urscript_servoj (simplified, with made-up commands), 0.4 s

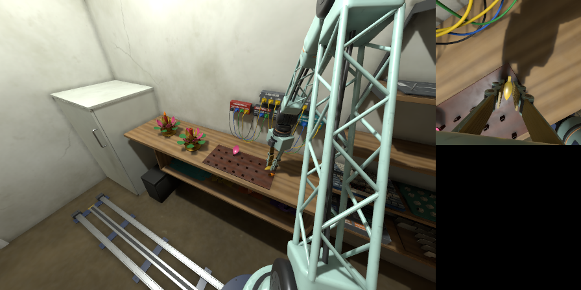R joints 34 35 120 0 25 54, 568 -360 32, 0 0 -100, -100 -3 0, 24. Torso joints 18. Base. Head -20 37. Camera 62 181 682, 75 -27 -60, -34 -94 0
servoj([0.5896, 0.6028, 2.0960, 0.0002, 0.4426, 0.9510])
rq_move(220)
set_torso([0.018])
set_base([0.000, 0.000, 0.0000])
set_head([-0.3444, 0.6404])

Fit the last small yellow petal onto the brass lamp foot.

servoj([0.5704, 0.5636, 2.0795, 0.0003, 0.4977, 0.9743])
rq_move(222)
set_base([0.000, 0.000, 0.0001])
